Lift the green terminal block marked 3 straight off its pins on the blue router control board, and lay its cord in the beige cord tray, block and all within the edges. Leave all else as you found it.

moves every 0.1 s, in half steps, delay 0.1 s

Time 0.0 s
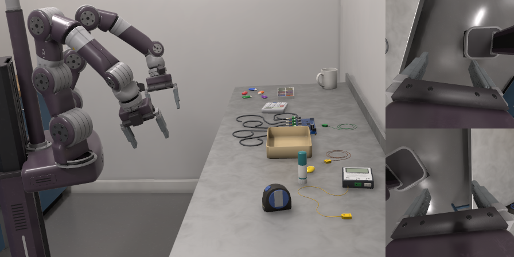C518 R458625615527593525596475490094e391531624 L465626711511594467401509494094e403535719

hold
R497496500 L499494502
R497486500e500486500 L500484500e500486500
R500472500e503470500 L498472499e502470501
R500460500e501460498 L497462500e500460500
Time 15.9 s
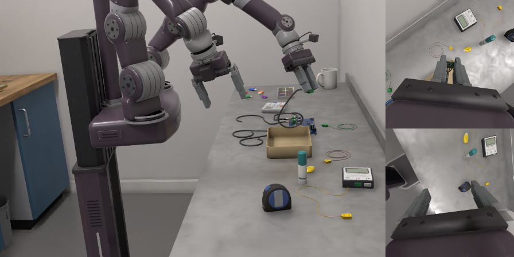C518 R514590581532593517591475466094e452496607 L589604645529584455416500446019e516520684

L492570504498498499500
L488566506
L484562507500498500500
L482560506500496500500
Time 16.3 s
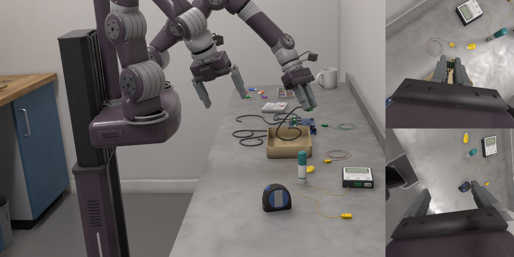C518 R514590581532593517591475466094e452496607 L588620646529584454416499446019e521526683

L482560506
L482560506501498498500
L482558506
L482558506500496500500
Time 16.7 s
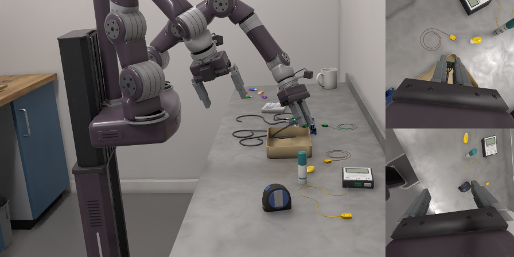C518 R514590581532593517591475466094e452496607 L584634647530584455417500444019e525533682

Re500502500 L484558507e522532495
L485554506500498500500
L486546504
L489536504
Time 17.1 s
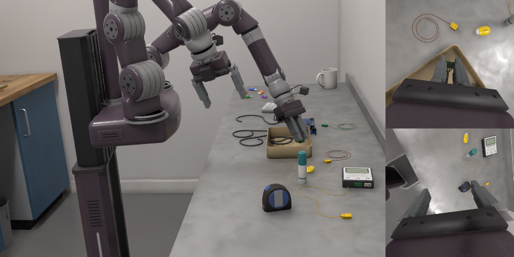C518 R515590581532593517591475466094e452496607 L581647648531584456418499442019e529540681

L489526504
L490522502500498500500
L493512502
hold
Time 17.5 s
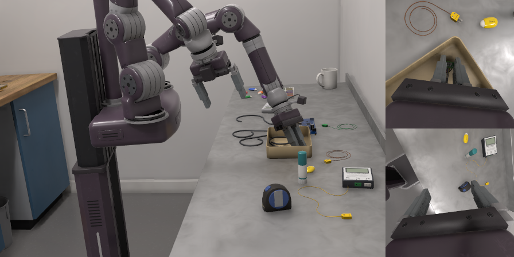C518 R514590581532593517591475466094e452496607 L580653648531584456419499441019e530544681

L499498502
hold
L499498502500500500512
hold
hold
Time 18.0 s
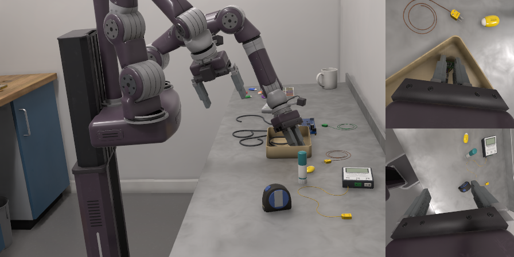C518 R514590581532593517591475466094e452496607 L580653649531584456419499441032e530544681

hold
L499494502
L496478505
L492458509500500500505
